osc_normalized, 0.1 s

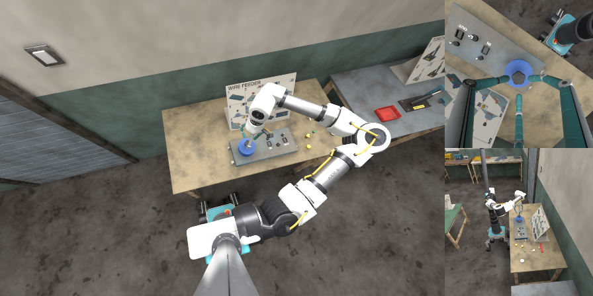R 421 -241 191, 0 0 -100, -5 100 0, 48, tips 0 -31 200, 26 15 199, -26 16 199. Base. Camera 117 -22 975, 35 -8 -93, -24 -97 0

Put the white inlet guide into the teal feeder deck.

[0.002, 0.006, 0.004, 0.000, 0.000, 0.000, 0.45, 0.000, 0.000, 0.000, 0.000, 0.000, 0.000, 0.000, 0.000, 0.000, -0.001, -0.025, 0.000]
